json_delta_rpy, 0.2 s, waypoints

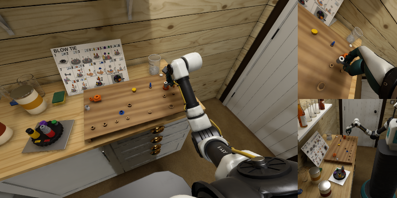R 546 -349 1052, 0 0 -100, 100 -4 0, 6, tips 15 36 124, 23 58 126, 7 58 125, -10 40 57, -21 41 52. Base. Head -21 48. Camera 66 -33 1548, 62 -24 -75, -36 -93 0

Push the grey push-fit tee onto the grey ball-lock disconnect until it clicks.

{"arm": {"position": {"x": -0.2, "y": 0.3, "z": 8.0}, "rotation": {"roll": 0.1, "pitch": 0.1, "yaw": 0.1}, "grip": 0.00, "thumb": {"thumb_x": 1.9, "thumb_y": 16.7, "thumb_z": -6.1}, "index": {"index_x": -1.1, "index_y": -8.5, "index_z": -3.1}, "middle": {"middle_x": -0.7, "middle_y": -7.5, "middle_z": -3.4}, "ring": {"ring_x": -0.3, "ring_y": 1.3, "ring_z": -1.0}, "little": {"little_x": 0.1, "little_y": 0.8, "little_z": -1.1}}}
